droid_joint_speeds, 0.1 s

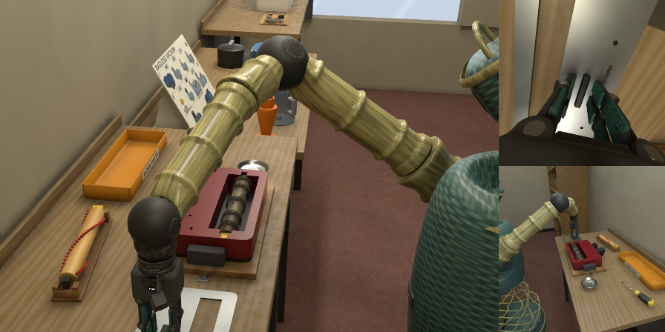R joints 127 3 62 91 130 68 -18, 672 209 -22, -1 1 -100, 100 -3 -1, 30. Torso joints 403. Camera 432 1051 744, 9 -89 -44, -99 -11 2

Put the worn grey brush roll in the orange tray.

[0.01, 0.00, 0.01, -0.01, 0.01, 0.01, 0.00, 0.71, 0.000]
